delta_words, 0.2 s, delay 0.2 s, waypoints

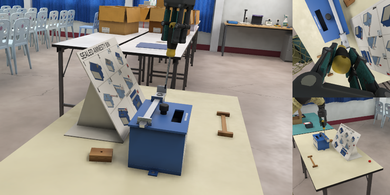R 89 101 935, -7 100 -3, -65 -2 76, 31. Camera 425, 2 30 95, 100 -7 0

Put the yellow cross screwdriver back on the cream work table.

R right 80 down 10 near 70 tipnear 2 ccw 11 tipleft 14 close 9
